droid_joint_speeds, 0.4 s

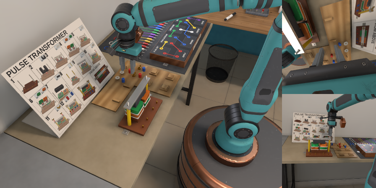R joints 13 -5 113 0 72 106, 575 -120 122, 0 0 -100, 87 -49 0, 34. Camera 575 638 726, -5 -71 -70, -100 8 0

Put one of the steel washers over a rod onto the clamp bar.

[0.29, 0.21, -0.06, 0.00, -0.15, -0.29, 0.69]
